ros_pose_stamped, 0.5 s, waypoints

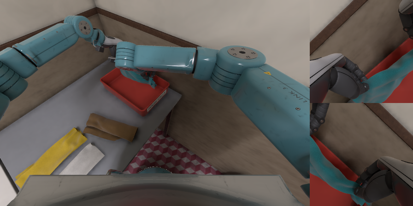R 552 33 144, 7 1 -100, 81 -59 5, 1, tips 14 40 123, 21 55 125, 4 57 124. L 660 172 160, 1 -6 -100, -77 64 -5, 0, tips 16 -42 123, 21 -56 125, 4 -54 124. Base. Head 0 57. Camera 144 0 554, 54 0 -84, 0 -100 0
right_pose: {position: {x: 0.5517, y: 0.0326, z: 0.1440}, orientation: {x: 0.890, y: 0.455, z: 0.033, w: 0.011}}
right_gripper: {position: 0.0011}
right_thumb: {thumb_x: 0.0140, thumb_y: 0.0402, thumb_z: 0.1232}
right_index: {index_x: 0.0209, index_y: 0.0554, index_z: 0.1249}
right_middle: {middle_x: 0.0038, middle_y: 0.0571, middle_z: 0.1243}
left_pose: {position: {x: 0.6605, y: 0.1716, z: 0.1602}, orientation: {x: 0.425, y: -0.905, z: 0.031, w: 0.009}}
left_gripper: {position: 0.0000}
left_thumb: {thumb_x: 0.0160, thumb_y: -0.0422, thumb_z: 0.1227}
left_index: {index_x: 0.0213, index_y: -0.0563, index_z: 0.1247}
left_middle: {middle_x: 0.0043, middle_y: -0.0541, middle_z: 0.1239}
base: {forward: 0.0000, left: 0.0000, turn_left: 0.000}
head: {pan: -0.001, tilt: 1.000}

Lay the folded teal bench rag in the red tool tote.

right_pose: {position: {x: 0.5571, y: 0.0300, z: 0.0969}, orientation: {x: 0.890, y: 0.455, z: 0.033, w: 0.011}}
right_gripper: {position: 0.0000}
right_thumb: {thumb_x: 0.0157, thumb_y: 0.0463, thumb_z: 0.1211}
right_index: {index_x: 0.0210, index_y: 0.0502, index_z: 0.1228}
right_middle: {middle_x: 0.0040, middle_y: 0.0560, middle_z: 0.1241}
left_pose: {position: {x: 0.6620, y: 0.1687, z: 0.1231}, orientation: {x: 0.423, y: -0.906, z: 0.034, w: 0.008}}
left_thumb: {thumb_x: 0.0165, thumb_y: -0.0478, thumb_z: 0.1208}
left_index: {index_x: 0.0207, index_y: -0.0517, index_z: 0.1234}
left_middle: {middle_x: 0.0043, middle_y: -0.0540, middle_z: 0.1233}
base: {forward: 0.0000, left: 0.0001, turn_left: 0.000}
